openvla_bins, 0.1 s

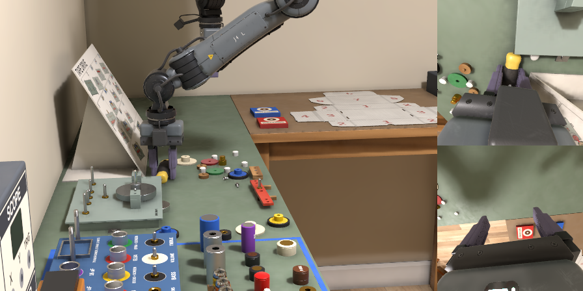R -23 -214 2038, 0 97 25, -14 -24 96, 94. L -128 64 1666, 2 96 27, -100 0 7, 33. Base. Camera 526, -2 -96 -27

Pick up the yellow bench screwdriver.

128 128 128 128 128 128 255 131 128 129 128 129 128 0 128 128 128
